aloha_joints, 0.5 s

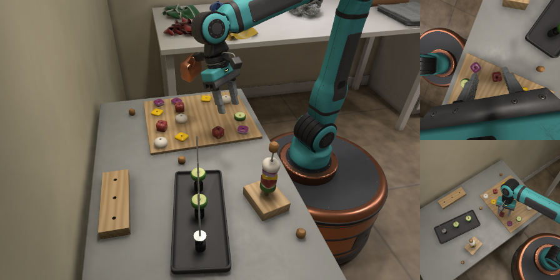R joints -34 -9 110 17 85 67, 423 322 135, -26 18 -95, 58 82 0, 54. Camera 397 1142 660, 8 -78 -63, -100 -9 0
[-0.590, -0.149, 1.922, 0.302, 1.488, 1.163, 0.49]

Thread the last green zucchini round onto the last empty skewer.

[-0.423, -0.274, 2.150, 0.288, 1.405, 1.081, 0.49]
